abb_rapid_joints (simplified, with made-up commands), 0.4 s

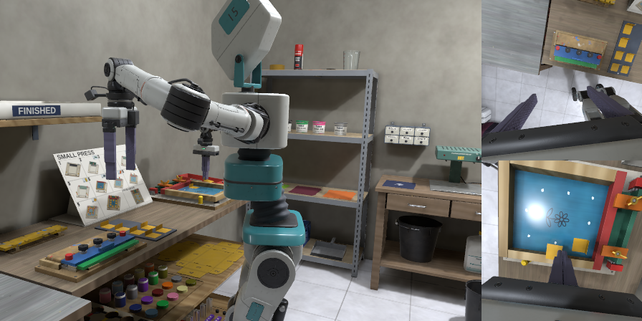R joints 44 96 -64 79 -81 71 -88, 312 -654 870, 1 0 -100, 94 -34 0, 0. L joints 112 70 -90 114 -74 105 -134, 380 330 1079, 0 0 -100, 0 -100 0, 128. Torso joints 383. Base. Camera -7 1341 1275, 7 -99 -15, -100 -7 3
T_ROB_R: MoveAbsJ [43.7,96.3,-64.4,79.3,-81.1,70.5,-87.5], v10, fine, tool0;
T_ROB_R: g_MoveTo 0.0;
T_ROB_L: MoveAbsJ [112.0,69.8,-90.5,114.1,-74.5,105.2,-133.7], v10, fine, tool0;
T_ROB_L: g_MoveTo 128.0;
Set_torso [382.7];
Set_base [0.0,0.0,0.0];

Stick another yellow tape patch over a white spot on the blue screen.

T_ROB_R: MoveAbsJ [42.9,95.5,-64.8,80.9,-82.5,69.1,-85.0], v40, fine, tool0;
T_ROB_L: MoveAbsJ [112.0,69.7,-90.5,114.0,-74.5,105.2,-133.7], v10, fine, tool0;
